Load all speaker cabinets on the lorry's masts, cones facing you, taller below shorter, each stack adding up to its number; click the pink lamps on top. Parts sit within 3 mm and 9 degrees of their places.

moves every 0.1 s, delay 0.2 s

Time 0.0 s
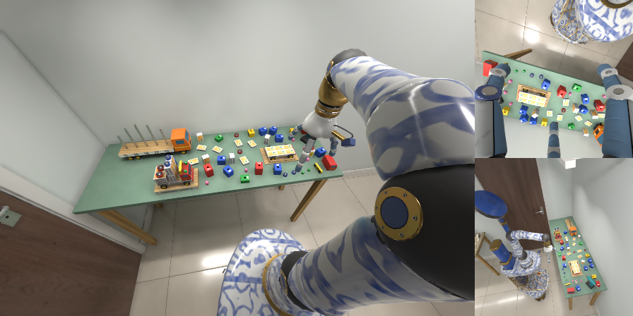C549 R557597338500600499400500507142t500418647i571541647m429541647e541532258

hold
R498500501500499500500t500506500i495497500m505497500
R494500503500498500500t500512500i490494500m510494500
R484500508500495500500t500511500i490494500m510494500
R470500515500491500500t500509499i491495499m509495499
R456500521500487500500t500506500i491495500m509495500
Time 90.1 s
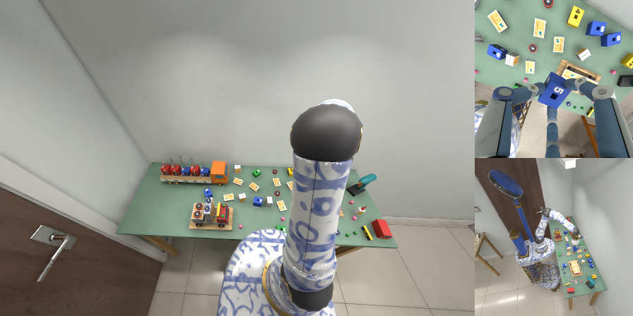C549 R574644350501600500599499488039t500476644i527512646m472512645e531541294

R433500516500474501500
R433499516500474501500m517496495
R434500515500475501500
R434500516500475501500
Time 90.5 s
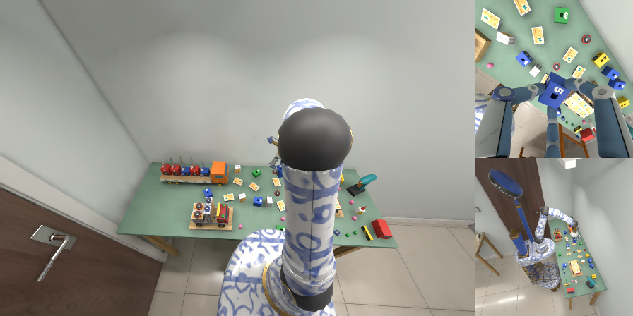C549 R546645357501600500597499526039t500476644i527512646m472512645e525541290

R434500516500474501500i483497494e477510508
R434500516500474501500m517496494
R434500516500474501500
R434500516500475501500
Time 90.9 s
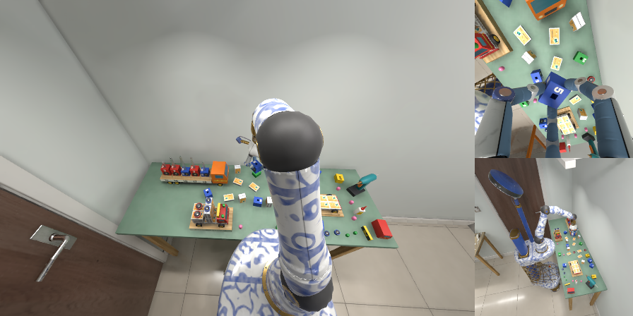C549 R518644364500600500580500560039t500476644i527512646m472512646e516544292

R435500516501475501500
R434500516501474501500
R434499516501474501500
R436500516500475501500
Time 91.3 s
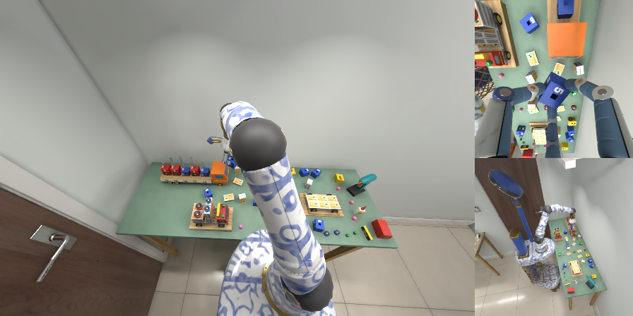C549 R494645370500600499557500582039t500477644i527513646m472512646e507551298

R442500514500477501500t500504499
R452500512501481501500
R468500509501487501500
R484500505501493501500
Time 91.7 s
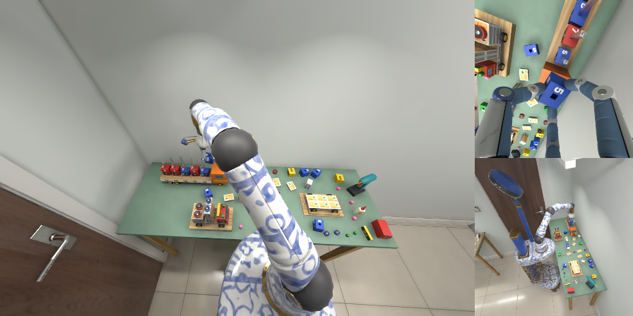C549 R463644378500600499518501598039t500477644i527513646m472512646e497563306

R494503503
R499507501500500500500m518497494
R501507500
hold
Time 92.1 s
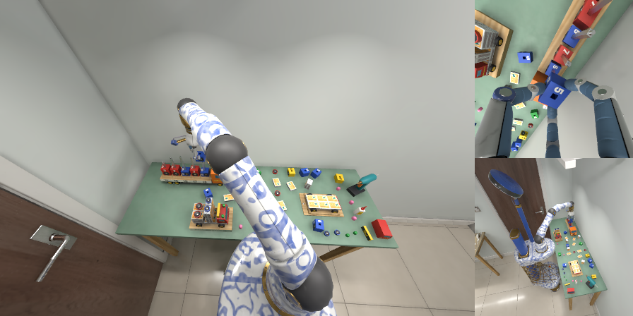C549 R454645380500600500505500600039t500477644i527513646m472512646e493570310

R501500500
hold
hold
R500500500
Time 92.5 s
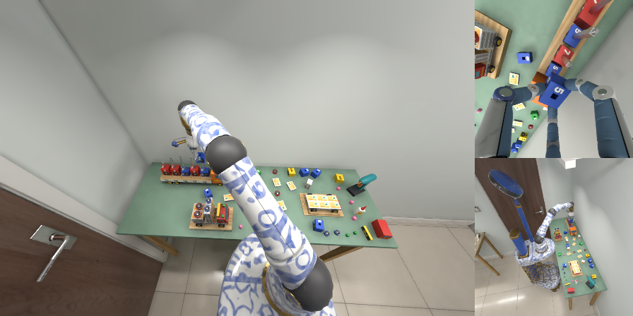C549 R454647380500600500506500600039t500477644i527513646m473513646e493571310

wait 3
R501501500
R503502499501500500500
R503504499502500499500
R502504499
R500505500
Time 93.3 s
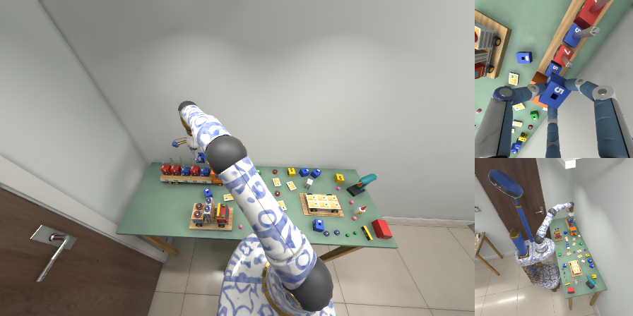C549 R454648380500600500506500600039t500477644i527513646m473513646e493570310

R500506500
R500506500
R500505500
R500505500
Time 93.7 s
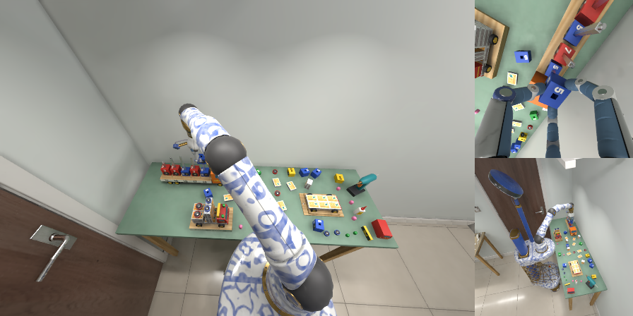C549 R455650380501600501506499600039t500477644i527513646m473513646e493570309

R500506499
R500505499
R500503500
hold
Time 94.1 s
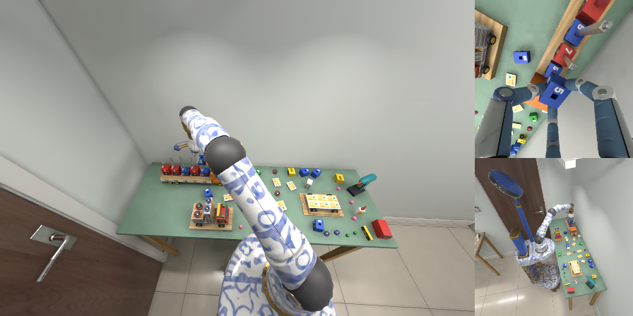C549 R455653380501600501506499600039t500477644i527513646m473513646e492571310

hold
R500502500
R500506500i483497495
R500514500
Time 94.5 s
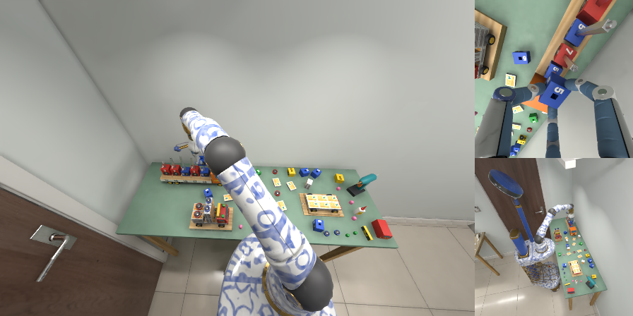C549 R455653380501600501506499600039t500477644i527513646m473513646e492571310

R500522500t500503499i488497496m513496496
R500526500t500501500i495499499m505499499
R500525500t500499500i500500499m499500500
R500518500t500499500i501501500m499501500
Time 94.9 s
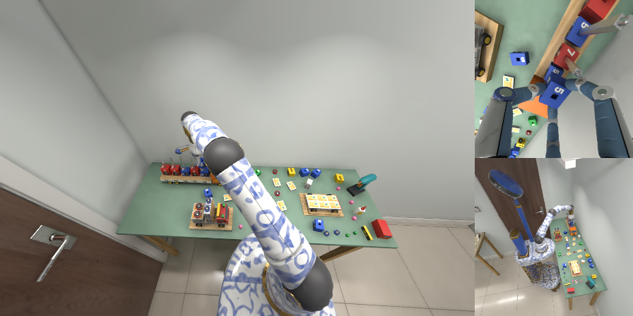C549 R455659380501600501506499600039t500477644i527513646m473513646e491573311

R500509500i499500500m501500500
R500504500i500501500m501500500
Rt500496500i503502500m498502500
Rt500491501i505505500m495505500
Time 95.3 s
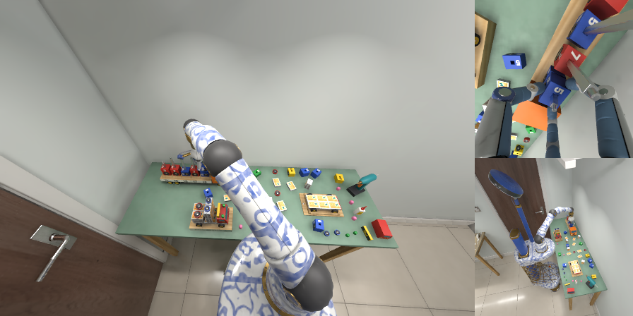C549 R455667380501600501506499600043t500475644i529513646m470513646e490576312

Rt500490502i505505500m495506500
Rt500492501i501503500m498504500
Rt500496501m501501500
hold
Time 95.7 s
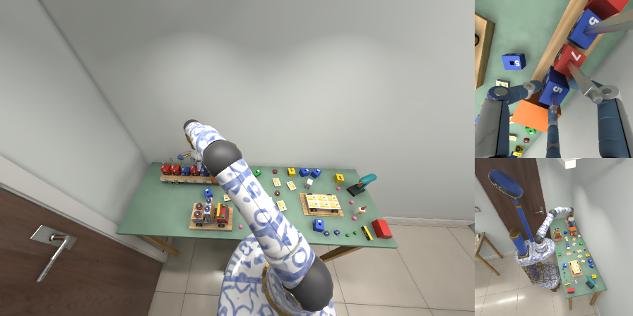C549 R455667380501600501506498600055t500468645i533517646m467517646e490576312

Rt500499500
Rt500499500
hold
R500499499
R500495499
R501489500e499496496
R505477500
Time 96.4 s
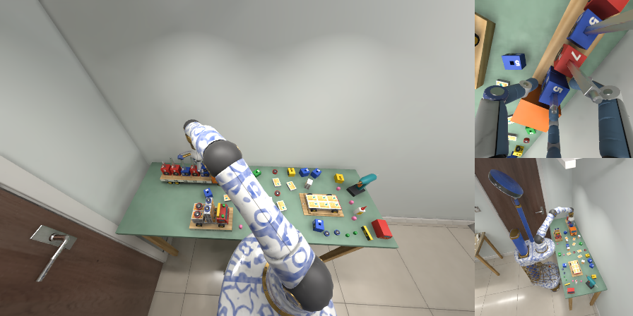C549 R455667380501600501506498600058t500463646i532518646m467518646e490576312

R511468500
R527470500t500504499i495497499m506497499
R543478500500501500500t500499500i500500501m501500500
R557488500t500499501
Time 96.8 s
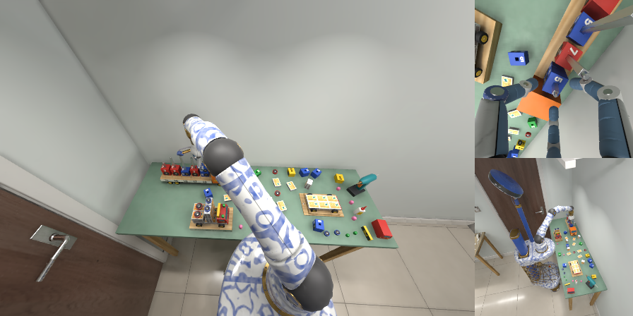C549 R457659380501600502506498600058t500463646i532518646m467518646e492571310

R565496500499502500500
R568499500
R568500500499502499500
R569500499
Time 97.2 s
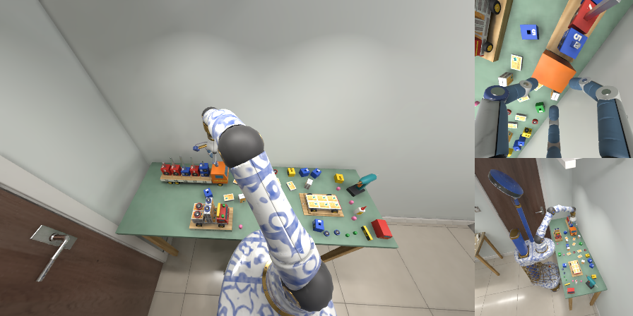C549 R479653380500600502507498600057t500463647i532518647m469518646e503560307

R568500499500501500500
R567500499500502500500e524491500
R568499499
R567499500499502499500
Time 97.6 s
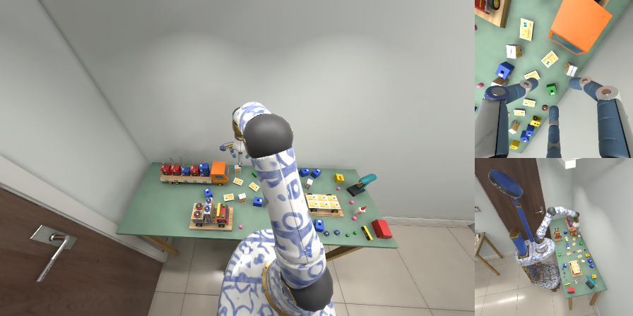C549 R504653379500600501509499600057t500463647i532518647m469518646e515553306

R568500500
R568500500500502499500
R567500499
R568500499500502500500
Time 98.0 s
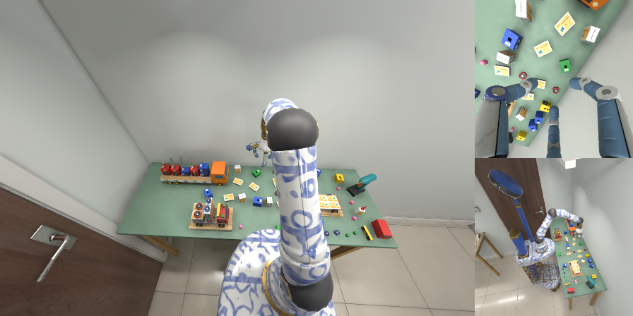C549 R537653379500600500512500599057t500463647i532518647m469518646e526551308

R568500499
R568500499499501499500
R568499499500502499500
R567500500e529515512
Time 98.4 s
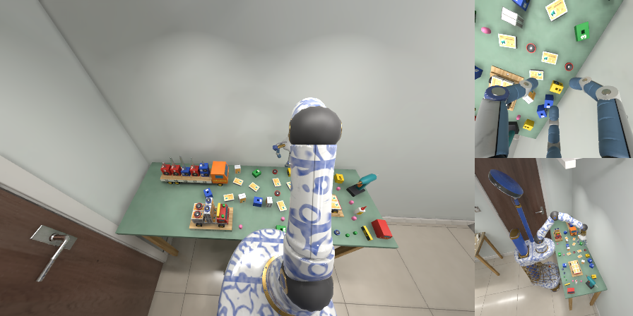C549 R565653378499600501514499599057t500463647i532518647m469518646e539552311

R568500499500502500500
R567500499
R567500499500501499500
R563505499500502499500
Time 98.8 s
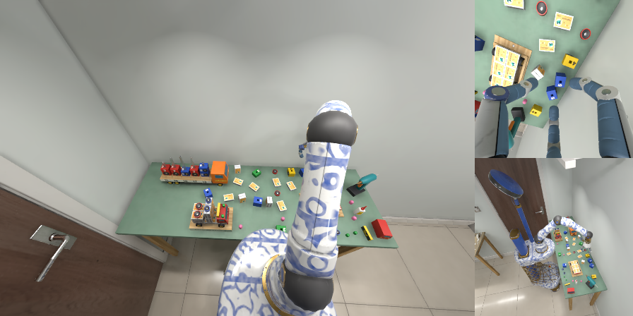C549 R594653378499600500516500599057t500463647i532518647m469518646e552558316

R556511499
R541521500
R523529500
R509525501
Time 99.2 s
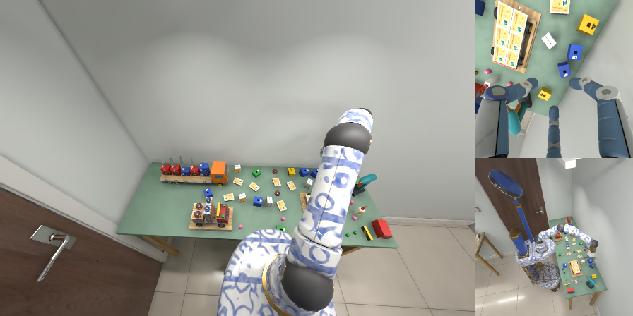C549 R621655377499600499519501598057t500463647i532518647m469518646e568570320

R503516500
R500507500
hold
hold
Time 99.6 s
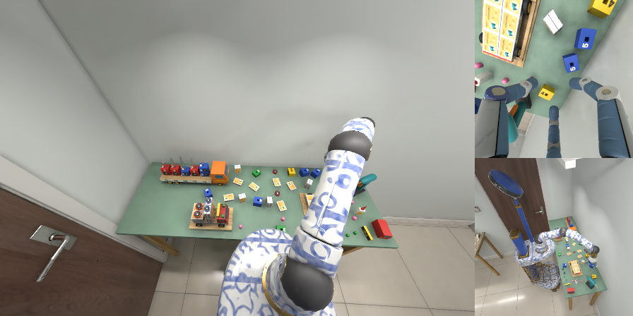C549 R627664377500600499519501598057t500463647i532518647m469518646e573577322

hold
B500499500
B501492500
B503479500
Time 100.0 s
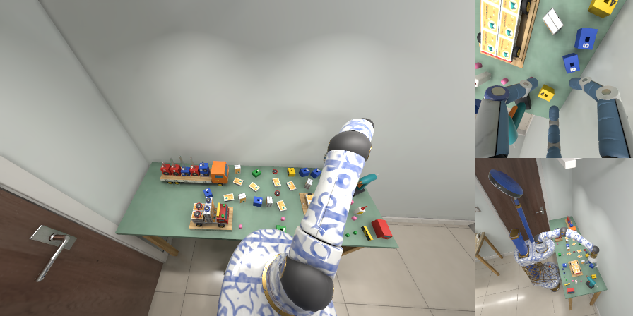C549 R627665377500600500519500598057t500463647i532518647m469518646e573577322

B505466500
B506458500
B506458500
B505466500
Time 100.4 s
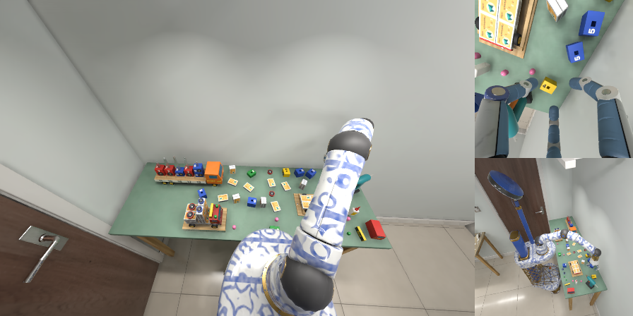C549 R627665377500600500519500598057t500463647i532518647m469518646e571577322

B503480500
hold
hold
hold
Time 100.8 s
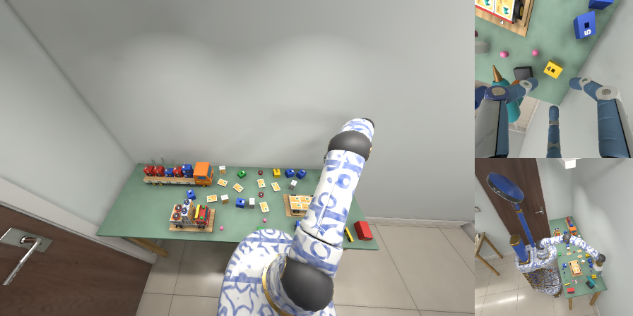C549 R627665377500600500519500598057t500463647i532518647m469518646e572577322

hold
hold
hold
hold
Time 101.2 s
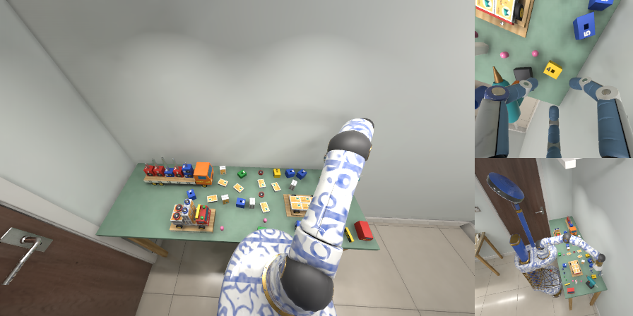C549 R627665377500600500519500598057t500463647i532518647m469518646e573577322

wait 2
R499504498
R499511496
R499522496
R500529498
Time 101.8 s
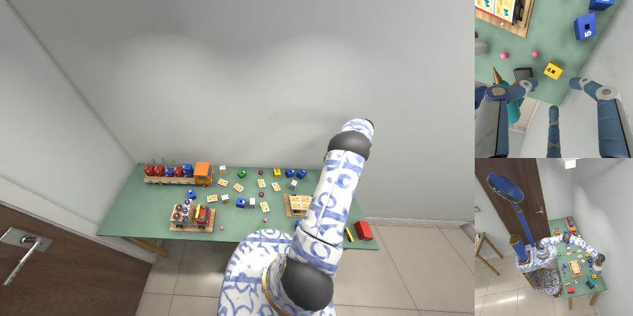C549 R627667376500600500519500598057t500463647i532518647m469518646e573577322

R500525500
R500515500
R499507500
R500502500
